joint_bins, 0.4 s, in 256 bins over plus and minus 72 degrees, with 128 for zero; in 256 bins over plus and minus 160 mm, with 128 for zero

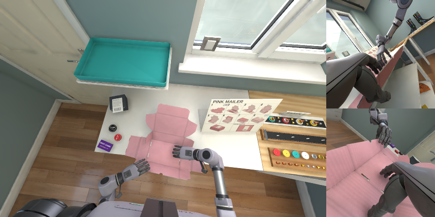R joints -25 12 99 -127 76 80, 210 -128 799, 1 6 -100, -1 100 6, 96, tips 14 -8 123, 26 105 124, 5 106 125, -16 106 122, -40 102 103. L joints -51 8 88 -67 58 38, 99 116 818, 31 -50 -81, -42 69 -59, 59, tips 15 -10 124, 24 -84 125, 5 -84 125, -14 -85 122, -36 -85 109. Torso joints 637. Base. Head 7 69. Camera 215 6 1644, 36 4 -93, 12 -99 0

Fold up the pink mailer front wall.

127 122 136 107 132 136 255 129 125 128 128 128 128 128 128 128 128 128 128 128 128 128 131 126 127 122 113 136 158 128 128 128 128 127 128 128 128 128 128 128 128 128 128 128 128 128 128 128 128 128
